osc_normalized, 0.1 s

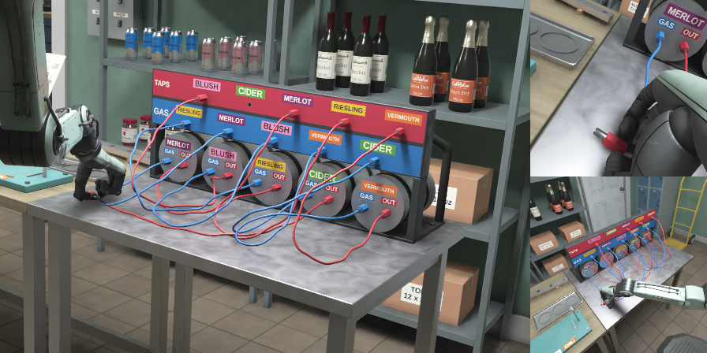R 572 307 1, 3 26 -97, 99 -10 0, 12, tips 22 34 129, 23 79 131, 8 53 90, -13 49 80. Base. Camera -730 -988 558, 82 51 -25, 54 -84 7

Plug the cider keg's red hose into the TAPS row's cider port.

[0.000, 0.000, 0.000, 0.000, 0.000, 0.000, 0.86, 0.000, 0.023, -0.002, 0.000, -0.022, 0.001, 0.000, 0.000, 0.000, 0.000, 0.000, 0.000, 0.000, 0.000, 0.000]
